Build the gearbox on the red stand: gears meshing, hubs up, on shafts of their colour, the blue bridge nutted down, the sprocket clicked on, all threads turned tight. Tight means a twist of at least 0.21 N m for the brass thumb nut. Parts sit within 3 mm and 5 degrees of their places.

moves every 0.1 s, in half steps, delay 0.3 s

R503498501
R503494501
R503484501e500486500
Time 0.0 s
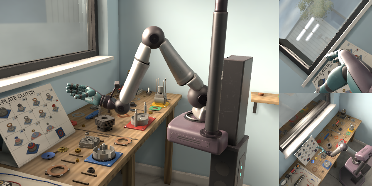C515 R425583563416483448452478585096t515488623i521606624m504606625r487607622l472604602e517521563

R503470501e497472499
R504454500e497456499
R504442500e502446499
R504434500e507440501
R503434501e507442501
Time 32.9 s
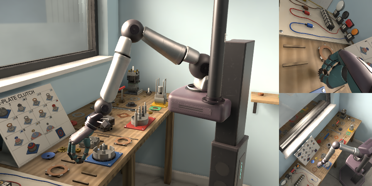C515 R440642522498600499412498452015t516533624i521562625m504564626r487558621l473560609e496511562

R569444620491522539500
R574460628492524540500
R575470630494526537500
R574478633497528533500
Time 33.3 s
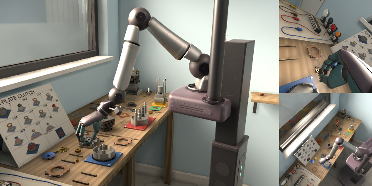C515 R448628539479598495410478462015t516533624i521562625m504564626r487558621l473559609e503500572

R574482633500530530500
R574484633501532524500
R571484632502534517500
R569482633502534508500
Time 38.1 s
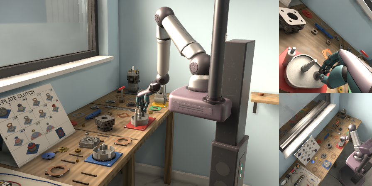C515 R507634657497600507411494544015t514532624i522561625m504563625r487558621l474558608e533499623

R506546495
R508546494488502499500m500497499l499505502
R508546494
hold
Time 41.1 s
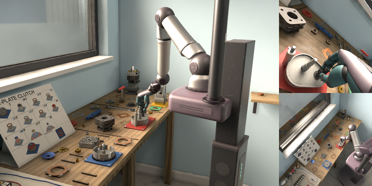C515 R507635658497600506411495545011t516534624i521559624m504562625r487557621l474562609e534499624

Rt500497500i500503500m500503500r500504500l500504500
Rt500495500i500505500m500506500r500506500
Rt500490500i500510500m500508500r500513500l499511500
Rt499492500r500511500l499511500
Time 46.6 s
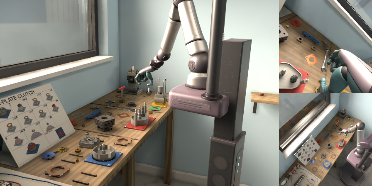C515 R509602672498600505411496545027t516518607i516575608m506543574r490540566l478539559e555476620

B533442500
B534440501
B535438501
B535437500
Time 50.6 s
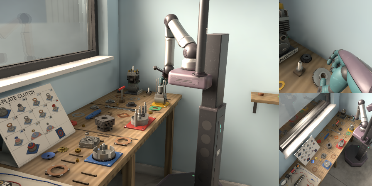C515 R543639806465593515525494597027t516518607i516575608m506543574r490540566l478539559e561508766

R502510499
hold
hold
hold
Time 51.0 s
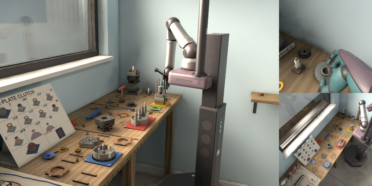C515 R543645807463592511529500596027t516518607i516575608m506543574r490540566l478539559e562511768

R504508507500498500500
R507516514501496502500
R509526518501496502500
R508530516500496500500
R505528509
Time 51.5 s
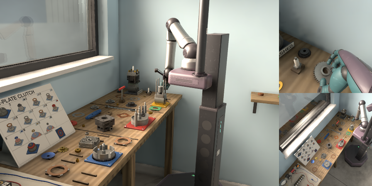C515 R544646807463592511528500596027t516518607i516575608m506543574r490540566l478539559e562512769

R502524504500498500500
R502516499
R501510497
hold
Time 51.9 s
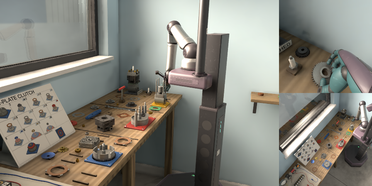C515 R545652810462592510526500597027t516518607i516575608m506543574r490540566l478539559e564519773

hold
Rt501505500i501495500
hold
Ri500495500
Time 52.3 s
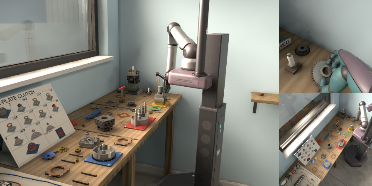C515 R545653810462592510525500597027t516518607i516575608m506543574r490540566l478539559e564520773

Ri500495500
Ri500497500
Rt499501500i500501500
Ri500499500
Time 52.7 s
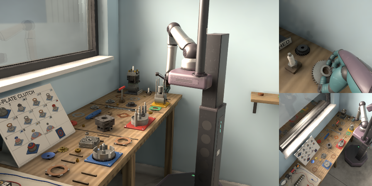C515 R545654810462592510525500597019t517523607i517569608m506543574r490540566l478539559e564520773

Rt500507498i502491497m500500499r500500498l501500499
Rt501515494i503483492m500500497r500500497l501500497
Rt502521491i504478488
R502498499m500500497r500500497
R500490500t502522491i503478488m500500497r500500497l501500497
R502478499m500500497
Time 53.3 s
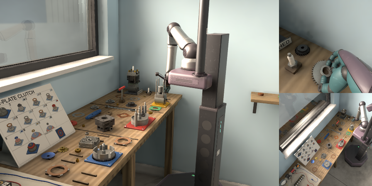C515 R545654810462592510525500597017t517524606i517568608m506543573r490540565l479539558e564520773

R499454498500498500500m500500497r500500497
R495430494500494500500t505522490m500500497r500500497l500500498
R477406478502488499500
R457394457500482500500m500500497r500501498l500501498
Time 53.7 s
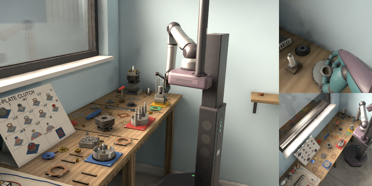C515 R545653810462592510526500597016t515524607i517568608m506544569r490540561l479539555e564519773

R432400434501474502500
R416414417501470502500
R406434402500464500500t502523489m500501498r499501499l500501499
R403448395500460500500
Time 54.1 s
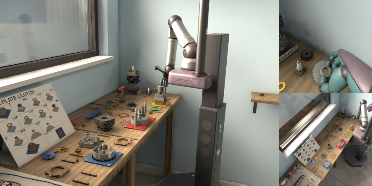C515 R541638807462592508520500598016t518524607i517568608m506544566r491540559l479539553e565505765

R405462387500456500500
R409470383500452500500m500501499r500501499l500501499
R414478378500450500500
R417482376498446501500
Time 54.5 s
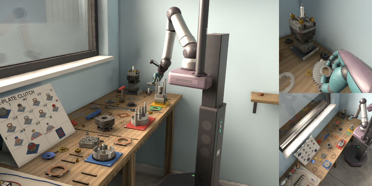C515 R525625791461592500499500600017t517524607i517568608m506544563r490541557l479541552e560493754

R424486371498442501500r500502499
R431488367498440501500
R438490363501438502500
R445492360500436500500
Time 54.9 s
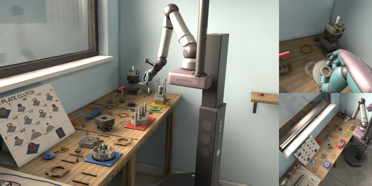C515 R509622769463592488469500595017t517524607i517568608m506545562r490542556l478542551e556489747

R455492357500436500500
R461490356498436501500
R471490353498438501500
R476490350498438501500
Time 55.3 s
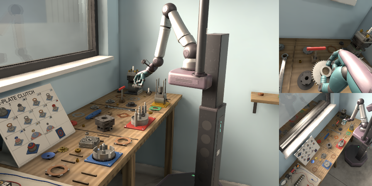C515 R496620741472592474432500573017t517524607i517568608m506545562r490543556l478542551e550488742

R486492347498440501500
R493492348498442501500
R502492348500446500500
R509490349500450500500
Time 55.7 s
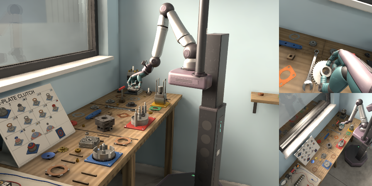C515 R491619714484592465409500542017t517524607i517568608m506545562r490543556l478542551e545488739

R518490349500454500500
R523492350498460501500
R531494351498464501500
R537496354498468501500
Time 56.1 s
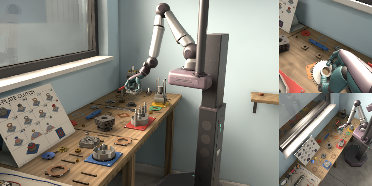C515 R491618687496592461401500510017t517524607i517568608m506545562r490543556l478542551e537488730

R540504364500474500500
R538514383500480500500
R530522415500488500500
R521524446
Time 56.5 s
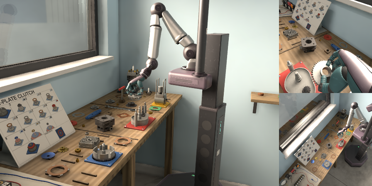C515 R497617660505592461401500488017t517524607i517568608m506545562r490543556l478542551e529489715

R513522473498498501500
R508516489
R504508498
hold
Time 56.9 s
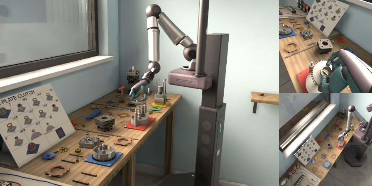C515 R501621646508592462402500481017t517524607i517568608m506545562r490543556l478542551e523493706

R503498501
hold
hold
hold
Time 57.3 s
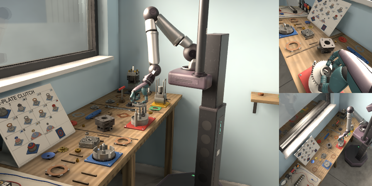C515 R502623645508592461402500481017t517524607i517568608m506545562r490543556l478542551e520496704

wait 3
R505498502504504498500
R506500503504508495500
R506502503504508495500
R504504503
R503510501
R503520501
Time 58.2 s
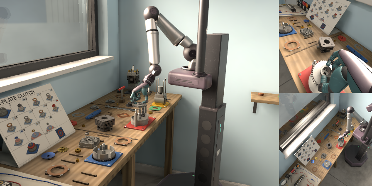C515 R503624645508592462401502484017t517524607i517568608m506545562r490543556l478542551e520495703

R503532501
R504542503
R504548503
R503548501
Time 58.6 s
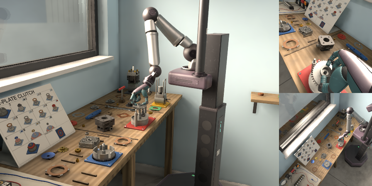C515 R503628645508592463401503485017t517524607i517568608m506545562r490543556l478542551e517498701

R503542501
R504532500
R503522501
R503516501
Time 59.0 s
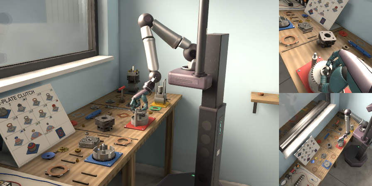C515 R503636645508592463401503485017t517524607i517568608m506545562r490543556l478542551e512506701

R503514501
R503514501t504523488i504479488
R503516501
R503516501
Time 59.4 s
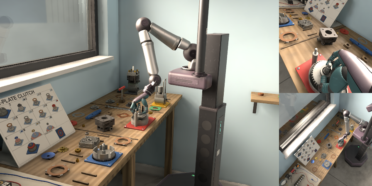C515 R503641645508592463401503485017t517524607i517568608m506545562r490543556l478542551e508512701

R502514499
R501510497t505521491i497478487
hold
hold
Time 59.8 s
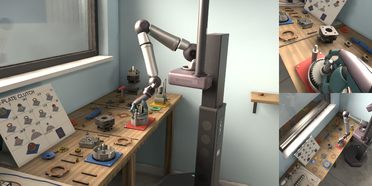C515 R503643645508592463401503485016t516525606i525568608m506545562r490543556l478542551e507515701

Rt506522490i501478488
hold
hold
hold
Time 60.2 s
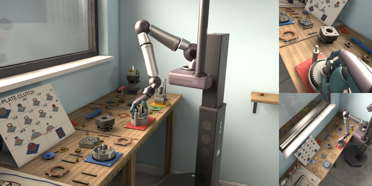C515 R503643645508592463401502484017t517525607i519568608m506545562r490543556l478542551e506516700

Ri504479490
hold
Rt501513495i502488495
R504490498t500501500i499498500
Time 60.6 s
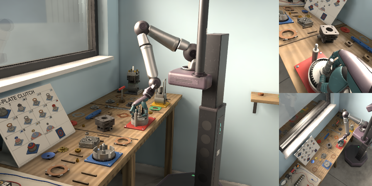C515 R503644645508592463401503485017t520524607i517568608m506545562r490543556l478542551e506517700

R504488498t500498500i498502500
R504488500t500495500i499504499
Rt499492501i499508499m500499502r500499502l500499501
Rt497495500m500498507r500498504l500498504
